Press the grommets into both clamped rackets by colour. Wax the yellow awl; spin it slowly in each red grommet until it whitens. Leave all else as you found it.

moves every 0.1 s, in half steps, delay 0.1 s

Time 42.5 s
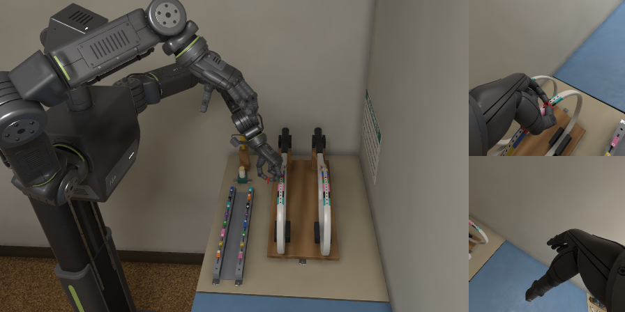C533 R491591432500600500598500478081t513490603i518589604m503590605r489590602l476588586e405567399 L514693508490598481412500547002t514472590i515453591m505462553r491465547l482465543e466632593

L636474541523490489500
L640492536524490487500
L639512528521492489500
L635528522518492492500
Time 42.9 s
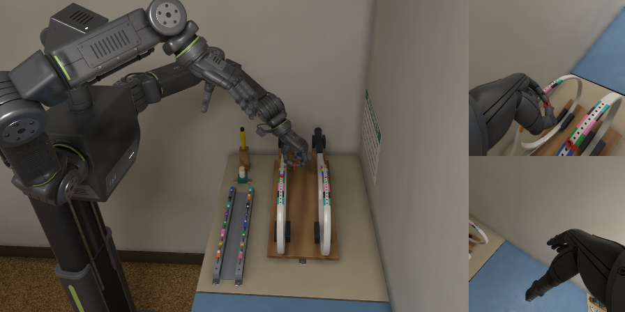C533 R491591432500600500598500478081t513490603i518589604m503590605r489590602l476588586e405567399 L536687515495600492409499542002t514472590i515453591m505462553r491465547l482465543e471628587

L610540513513494494500
L580548508508496495500
L546540502
L522528499
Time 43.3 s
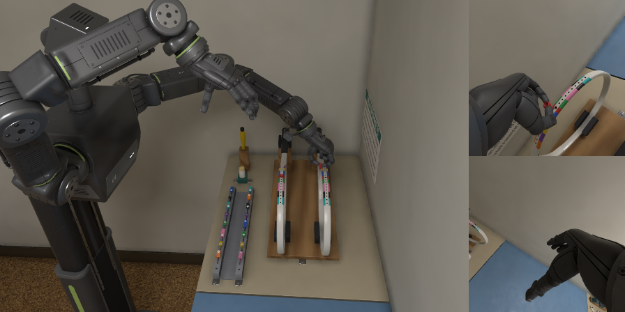C533 R491591432500600500598500478081t513490603i518589604m503590605r489590602l476588586e404567399 L555692518498600499408499539002t514472590i515453591m505462553r491465547l482465543e478631575

L504514499
hold
hold
hold
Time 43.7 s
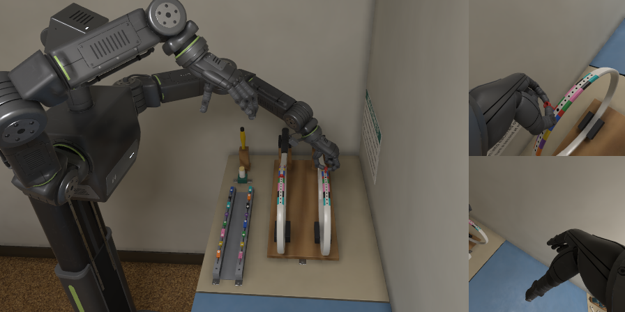C533 R491591432500600500598500478081t513490603i518589604m503590605r489590602l476588586e404567399 L558696518500600500408500539002t514472590i515453591m505462553r491465547l482465543e479633573

L498500499t501494498i501506497r500499500
L498504499495500496500e500500500
L498508499492500493500
L498510499492500493500
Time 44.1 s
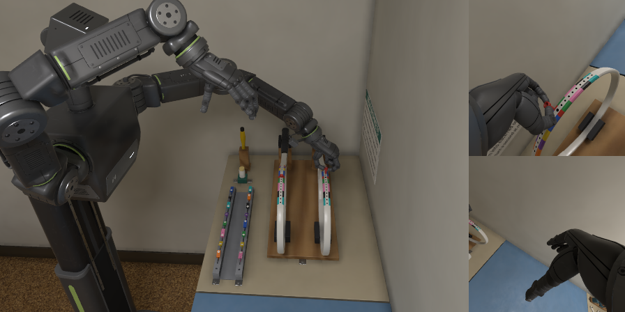C533 R491591432500600500598500478081t513490603i518589604m503590605r489590602l476588586e404567399 L558696518501600499408501539002t514472590i516453591m505462553r491464547l482465543e479633573

L496512499
L496512499
L496514499
L498514499
